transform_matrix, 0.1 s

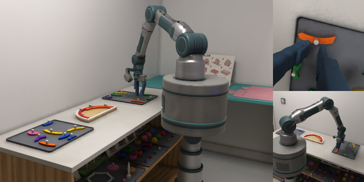R 358 -506 818, -1 0 -100, 91 -41 -1, 18. Base. Camera 133 1584 1332, 11 -97 -23, -99 -12 2
matrix: 0.409 0.912 -0.005 0.358 0.912 -0.409 0.004 -0.506 0.002 -0.007 -1.000 0.818; gripper: 0.018
base: 0.000 0.000 0.000

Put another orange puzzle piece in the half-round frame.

matrix: 0.408 0.913 -0.006 0.359 0.913 -0.408 0.003 -0.503 0.001 -0.007 -1.000 0.817
